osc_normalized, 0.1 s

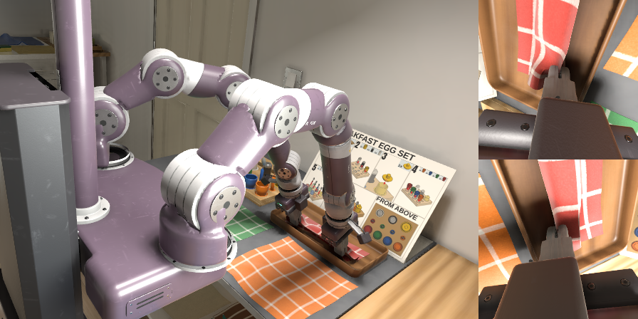R 575 -171 833, 38 0 -92, 92 1 38, 2. L 574 -1 834, 39 0 -92, -92 -1 -39, 2. Base. Camera -264 -609 1474, 62 66 -42, 76 -64 11

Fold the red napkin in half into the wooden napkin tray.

[0.014, 0.001, 0.030, 0.000, 0.000, 0.000, 0.96, 0.013, -0.002, 0.031, 0.000, 0.000, 0.000, 0.96, 0.000, 0.000, 0.000]
